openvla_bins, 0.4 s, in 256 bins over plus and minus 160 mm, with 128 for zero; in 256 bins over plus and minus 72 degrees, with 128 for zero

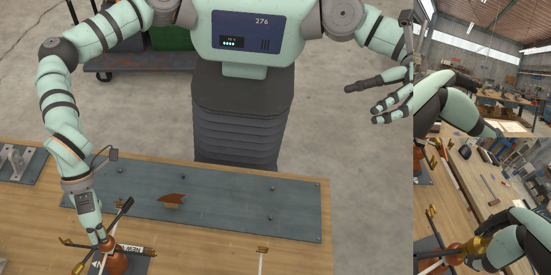R -227 197 829, -1 61 80, 26 77 -58, 30, tips 12 18 104, 20 61 106, 5 61 106. L 238 -57 591, -93 34 11, -7 -46 89, 81, tips 13 10 103, 18 -89 104, 3 -89 105. Base. Camera 997, 0 -61 -79

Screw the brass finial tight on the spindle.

127 128 127 128 81 67 96 128 128 128 128 128 128 128 128 128 128 128 128 128 128 128 255 128 128 128 128 128 128 128 128 128 128 128 128
